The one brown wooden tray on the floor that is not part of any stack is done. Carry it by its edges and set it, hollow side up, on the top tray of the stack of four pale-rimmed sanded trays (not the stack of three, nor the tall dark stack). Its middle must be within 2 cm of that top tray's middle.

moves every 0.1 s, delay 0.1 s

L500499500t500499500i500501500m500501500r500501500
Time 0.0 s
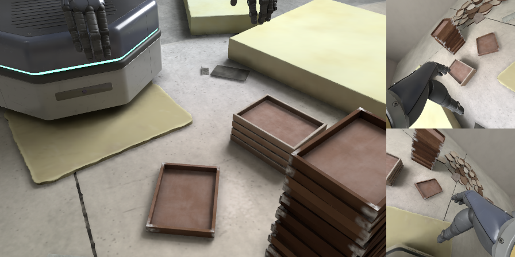C539 R450583425500600500536500407096t515488623i521606624m504606625r487607622l472604602e370564463 L529583465500600500464500593096t515512623i521394624m504394625r487393622l472396602e456564507

L497502495499501500500t500491501i500509501m500509500r500509500l500507504
R500499500 L492506486498503500500t500488501i500513501m500512500r500512500l500509505
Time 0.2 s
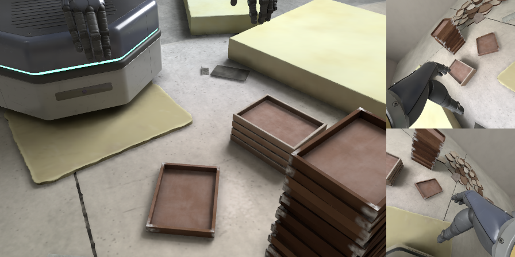C539 R450583425500600500536500407096t515488623i521606624m504606625r487607622l472604602e370564463 L529583465500600500465500593096t515509624i521398625m504397625r487396622l472397603e456564507

L487511476497506500500t500485501i500513501m500512500r500512500l501509504
L483516467496508499500t500487500i500512500m500512500r500512500l501510504
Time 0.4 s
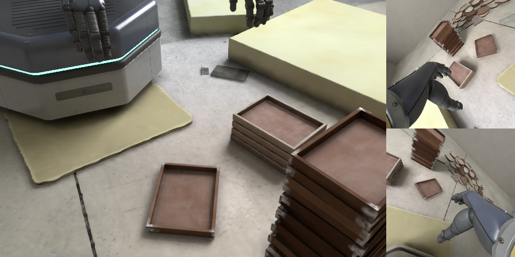C539 R450583425500600500536500407096t515488623i521606624m504606625r487607622l472604602e370564463 L526586459500600498469502595078t515499624i521408626m504406625r488405622l472405607e454564509

L480520462495508499500t500488500i500511500m500512500r500512500l500508502
L480521460495509499500t500487500i500510500m500512500r500512500l500513501
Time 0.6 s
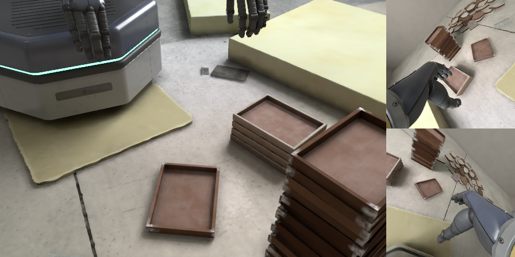C539 R450583425500600500536500407096t515488623i521606624m504606625r487607622l472604602e370564463 L522590451500600494475505597062t515491624i521415626m504413625r488413622l473411609e453563511

L480522461495509500500t500488500i500511500m500512500r500512500l500512500
L480523462494509500500t500500499i500501500m500501500r500506500l500506500
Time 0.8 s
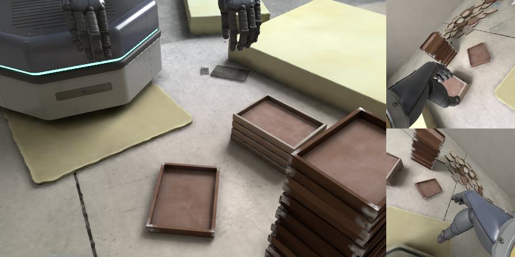C539 R450583425500600500536500407096t515488623i521606624m504606625r487607622l472604602e370564463 L517595442499600491481509598047t515484625i521422626m504421625r488421622l473420609e453563512

L481524462494509499500t501488498i500507499m500503499r500506500l500505500
L481525463495509499500t500498500i500504500m500505500
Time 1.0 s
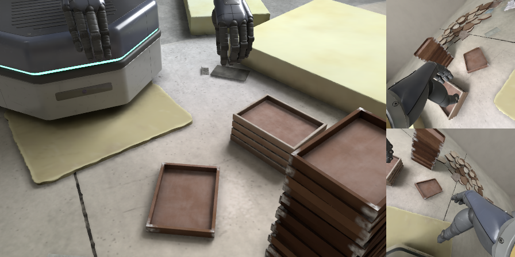C539 R450583425500600500536500407096t515488623i521606624m504606625r487607622l472604602e370564463 L513601434499599487488513598045t515482624i521423625m504421625r488424622l472422609e454563512

L482527464495509499500t500498501m500505500
L483528465494509499500m500501500
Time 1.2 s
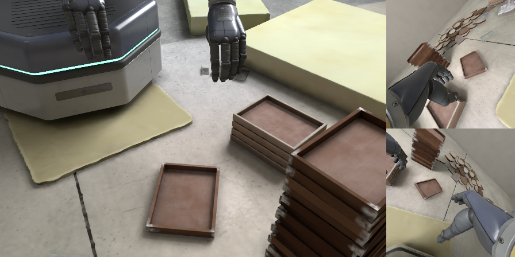C539 R450583425500600500536500407096t515488623i521606624m504606625r487607622l472604602e370564463 L509607425498599484495516599038t515479624i521427626m504426625r488426622l472425609e456564512

L483530466494509499500t501484497i500509498m500503499
L483532468495509500500t500498500i500502500m500501500
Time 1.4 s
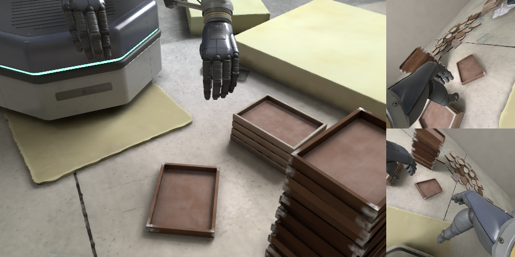C539 R450583425500600500536500407096t515488623i521606624m504606625r487607622l472604602e370564463 L505613418497598480502520598033t516476624i521429625m504426625r488427622l472425609e459564510

L485534470495509500500t499503500i500498500
L487536471494509499500t499508501m500500501
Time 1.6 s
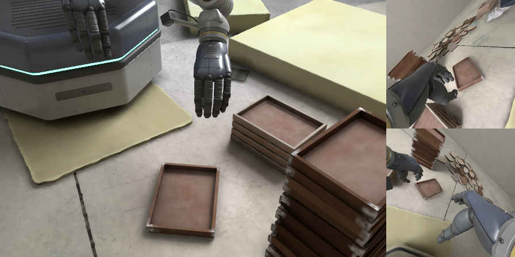C539 R450583425500600500536500407096t515488623i521606624m504606625r487607622l472604602e370564463 L502619412496597478507522597029t516473624i521431625m504427625r488427622l472425609e461564508

L489536475494508499500
L491533481495507499500
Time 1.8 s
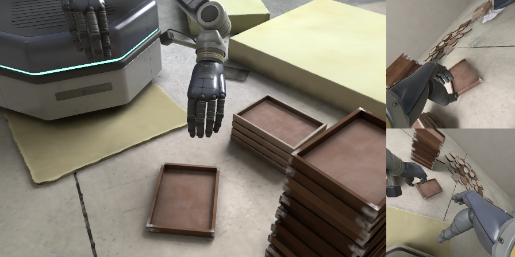C539 R450583425500600500536500407096t515488623i521606624m504606625r487607622l472604602e370564463 L499629405494596473515527595036t515479624i521428625m504427626r488427622l472425609e467564502

L494527487496506499500
L496520491497504500500
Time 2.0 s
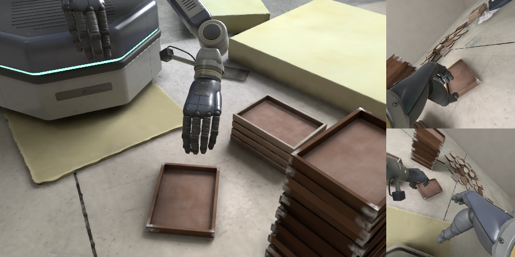C539 R450583425500600500536500407096t515488623i521606624m504606625r487607622l472604602e370564463 L498634402494596472519529594036t515479624i521428625m504427626r488427622l472425609e469564500

L498512495498503500500
L499506498
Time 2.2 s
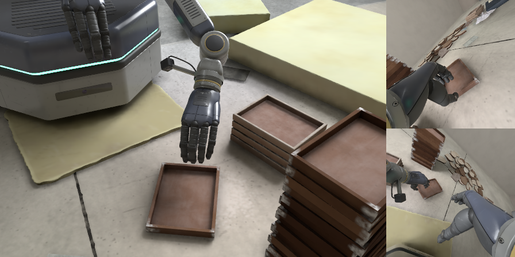C539 R450583425500600500536500407096t515488623i521606624m504606625r487607622l472604602e370564463 L497639400493595470522531592037t515479624i521428625m504427626r488427622l472425609e472563496

hold
hold
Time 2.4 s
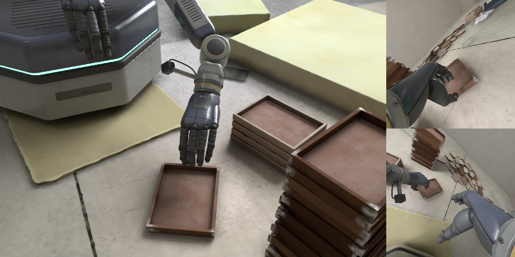C539 R450583425500600500536500407096t515488623i521606624m504606625r487607622l472604602e370564463 L497639400493595470523531592037t515479624i521428625m504427626r488427622l472425609e472563496

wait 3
L500499500
hold
hold
L500505500t500495500i500504500m500506500r500505500l500505500
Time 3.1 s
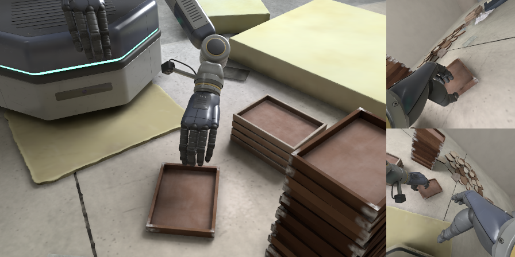C539 R450583425500600500536500407096t515488623i521606624m504606625r487607622l472604602e370564463 L497639400493595470522531592037t515479624i521428625m504427626r488427622l472425609e472563496

L500511500501500500500
L500513500t500495500i500504500m500506499r500505500l500505500
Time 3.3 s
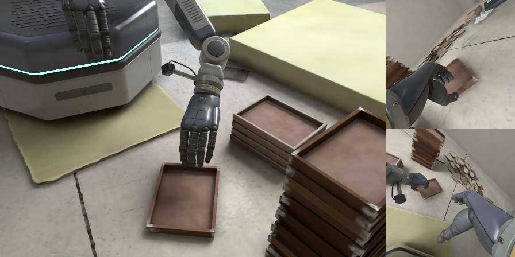C539 R450583425500600500536500407096t515488623i521606624m504606625r487607622l472604602e370564463 L497642400493595470522531593029t515475624i521430625m504432626r488430622l472429609e473563494

L500512500t500496500i500504500m500506499r500505500l500505500
L500508500t500496500i500504500m500505500r500505500l500505500
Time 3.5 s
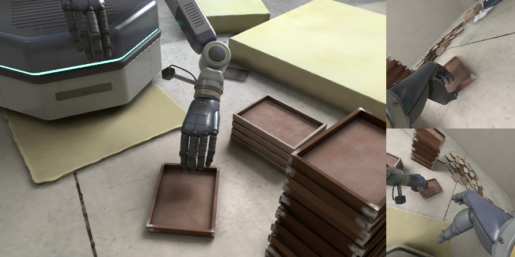C539 R450583425500600500536500407096t515488623i521606624m504606625r487607622l472604602e370564463 L497644400493595471522530593026t515474624i521432625m504434625r488432622l472430609e474563493

L500505500t500496500i500505500m500504500r500505500l500505500
L500503500t500496500i500505500m500504500r500505500l500505500
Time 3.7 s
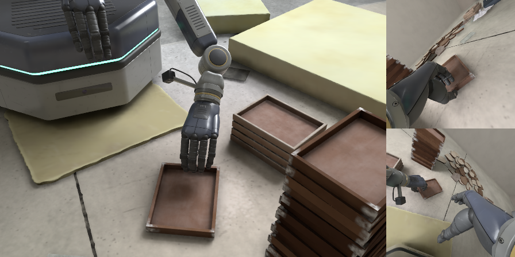C539 R450583425500600500536500407096t515488623i521606624m504606625r487607622l472604602e370564463 L497646400493595471522530593019t515471624i521435625m504438625r488436622l472435609e475562491

L500502500t500496500i500505500m500505500r500505500l500505500
Lt500496500i500505500m500505500r500505500l500505500
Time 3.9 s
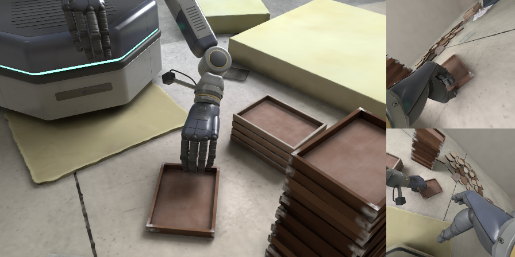C539 R450583425500600500536500407096t515488623i521606624m504606625r487607622l472604602e370564463 L497647400493595471522530593015t515469624i521438625m504440625r488439622l472437609e475562491

L500501500t500496500i500505500m500505500r500505500l500505500
Lt500496500i500505500m500505500r500505500l500505500
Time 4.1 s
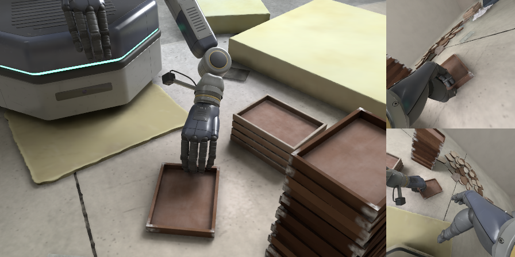C539 R450583425500600500536500407096t515488623i521606624m504606625r487607622l472604602e370564463 L497647400493595471522530593008t515466624i521442625m504444625r488443622l472441609e475562491

Lt500501500i500505500m500505500r500506500l501505500
Li500505500m500504500l501504500
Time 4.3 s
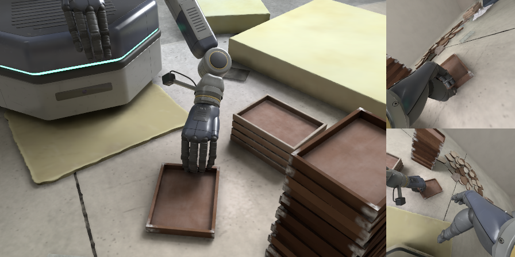C539 R450583425500600500536500407096t515488623i521606624m504606625r487607622l472604602e370564463 L497647400493595471522530593005t515465625i521444626m504447626r487446622l472444609e475562491

Lt500498499i500501499m500501499r500505500l500505500
Lt501487497i500504498m500501499
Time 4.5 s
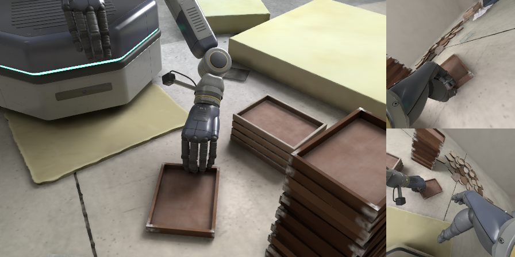C539 R450583425500600500536500407096t515488623i521606624m504606625r487607622l472604602e370564463 L497647400493595471522530593005t515467624i521446626m504448625r487449622l472447609e475562491

Lt502478493i499507497m500503498
Lt502474490i499511495m500506497r501505498
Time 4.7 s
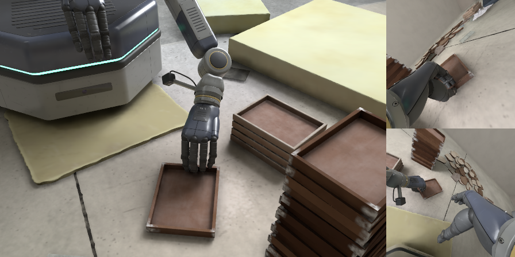C539 R450583425500600500536500407096t515488623i521606624m504606625r487607622l472604602e370564463 L497647400493595471522530593002t516463624i521445625m504447625r487449623l472449609e475562491

Lt502477491i499513495r501506497
Li499514494m501508496r501507497l500501500
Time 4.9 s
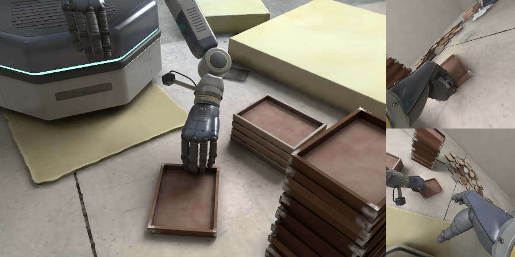C539 R450583425500600500536500407096t515488623i521606624m504606625r487607622l472604602e370564463 L497647400493595471523530593001t516462624i521445625m504447625r487449623l472449609e475562491

Lr501506497
Lm501507497
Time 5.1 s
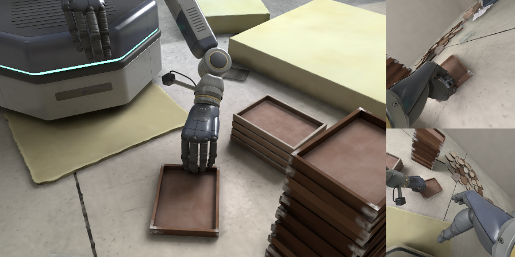C539 R450583425500600500536500407096t515488623i521606624m504606625r487607622l472604602e370564463 L497647400493595471523530593001t516463624i520445625m504448625r487450622l472450609e475562491

Lt501477490
L500495500
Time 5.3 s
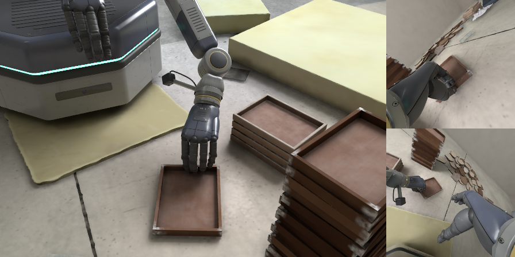C539 R450583425500600500536500407096t515488623i521606624m504606625r487607622l472604602e370564463 L497647400493595471523530593001t516463624i520445625m504448625r487451622l472450609e476562491

L501490501
L502482502499498500500
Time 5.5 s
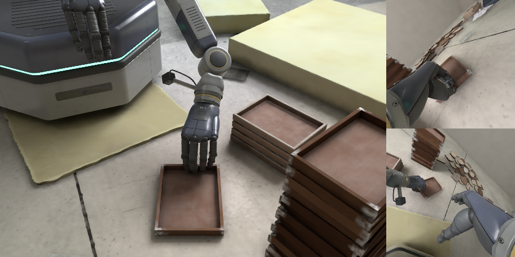C539 R450583425500600500536500407096t515488623i521606624m504606625r487607622l472604602e370564463 L497646401493595471522530593001t516462624i520445625m504448625r487451622l472450609e475562492

L503474504499496500500
L506468508500492500500
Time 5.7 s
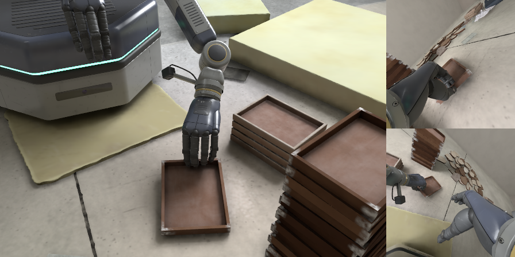C539 R450583425500600500536500407096t515488623i521606624m504606625r487607622l472604602e370564463 L498640401493595470520531593001t517462624i520444626m504448625r487452621l472450609e472563496

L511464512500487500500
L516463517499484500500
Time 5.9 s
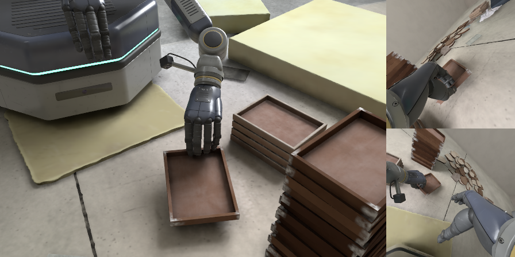C539 R450583425500600500536500407096t515488623i521606624m504606625r487607622l472604602e370564463 L500633404496595470511530595001t517462624i520444626m504448625r487452621l472450609e467564502

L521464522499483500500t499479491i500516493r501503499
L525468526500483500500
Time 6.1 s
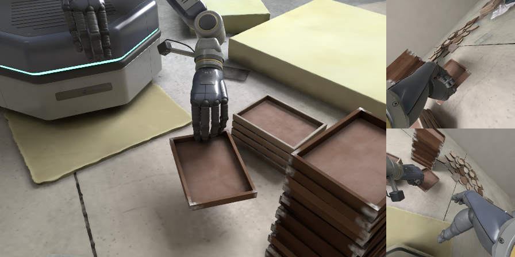C539 R450583425500600500536500407096t515488623i521606624m504606625r487607622l472604602e370564463 L503627407499595470502530595001t517462624i520444626m504448625r487452621l472450609e464564505

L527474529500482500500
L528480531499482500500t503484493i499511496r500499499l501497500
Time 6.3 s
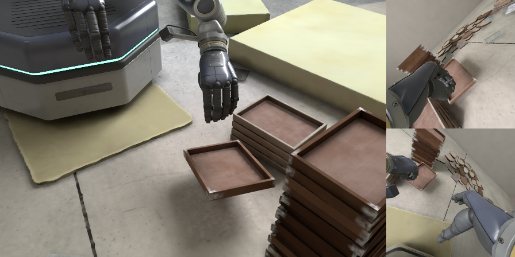C539 R450583425500600500536500407096t515488623i521606624m504606625r487607622l472604602e370564463 L511619415504595470486530594000t515456622i521448624m504451624r488454621l472450609e457564511

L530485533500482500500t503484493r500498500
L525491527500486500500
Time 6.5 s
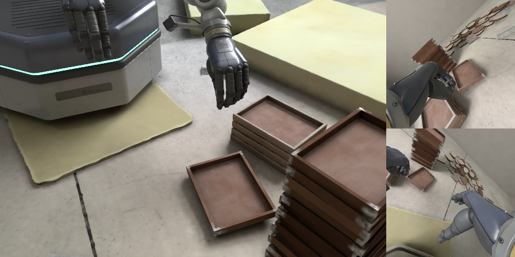C539 R450583425500600500536500407096t515488623i521606624m504606625r487607622l472604602e370564463 L516616421507595470476531592000t515455622i521447625m504451624r488454620l472449609e455563513

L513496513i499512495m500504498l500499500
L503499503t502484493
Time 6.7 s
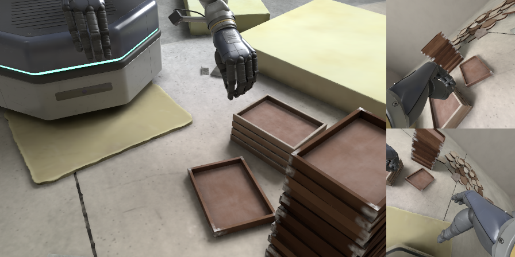C539 R450583425500600500536500407096t515488623i521606624m504606625r487607622l472604602e370564463 L520615426510595471468531590000t515455622i521447625m504451624r488453620l473447609e452563514

hold
L499500497t502485493i500511495m500503498r500499500l500499500
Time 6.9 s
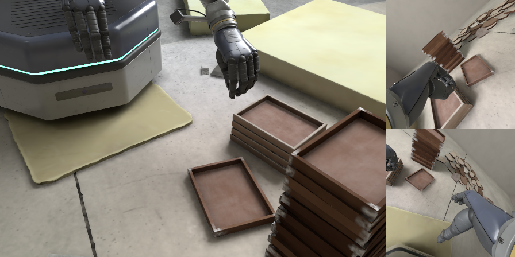C539 R450583425500600500536500407096t515488623i521606624m504606625r487607622l472604602e370564463 L521615426510595471468531590000t515455622i520447625m504451624r488452620l473447609e452563514

L496502489500502501500t501497497i500502498m500495500r499491501l499493501
L492506479499504502500t500515501i501487501m500487501r499486501l499487501
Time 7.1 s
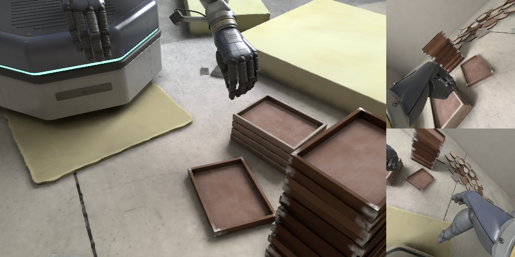C539 R450583425500600500536500407096t515488623i521606624m504606625r487607622l472604602e370564463 L520615424509595471469531590000t515455621i521447625m504450624r488450621l472445610e453563514

L488513470499506503500t499525503i501484501m499476503r500482501l500484500
L486519464499507504500i500482501m500482501r500483500l500490500
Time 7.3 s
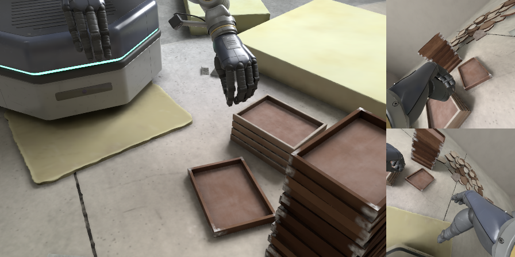C539 R450583425500600500536500407096t515488623i521606624m504606625r487607622l472604602e370564463 L518617419507595470471531591006t515462622i521440625m504442625r487442621l472437610e455563513

L487527466499508504500t500512501r500489500l501492499
L489532471498508504500i499495500r500494500l501494499
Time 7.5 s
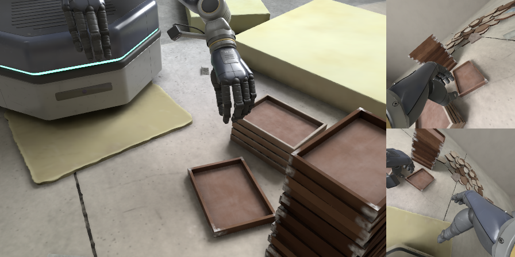C539 R450583425500600500536500407096t515488623i521606624m504606625r487607622l472604602e370564463 L515622411502595469475530592034t514477624i522429626m504429626r488430621l472430610e460564509

L493533479498507504500i500499500
L495530487499505503500i500501499l500498500
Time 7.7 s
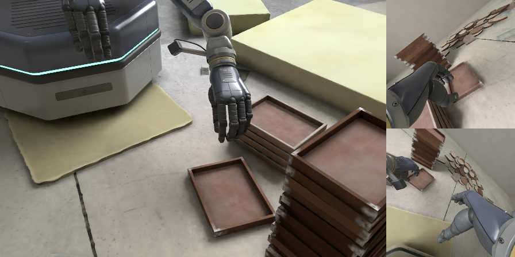C539 R450583425500600500536500407096t515488623i521606624m504606625r487607622l472604602e370564463 L512632405496595468481531593037t515479624i521427626m504428625r488427621l473425609e467564501

L497523493499504502500
L498515496499503501500
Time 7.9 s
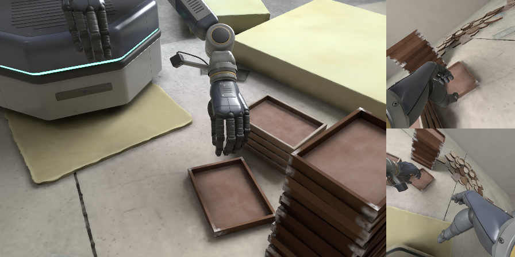C539 R450583425500600500536500407096t515488623i521606624m504606625r487607622l472604602e370564463 L512636403493594468482531594037t515479624i521428625m504428625r488427622l473425609e469564499

L499508498
L500503499
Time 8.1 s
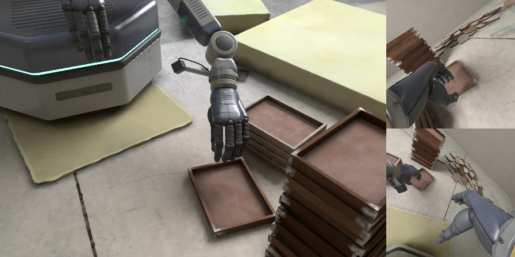C539 R450583425500600500536500407096t515488623i521606624m504606625r487607622l472604602e370564463 L511639402492594467484531594037t515479624i521428625m504428625r488427622l473425609e472563497

L500501500500500501500
hold
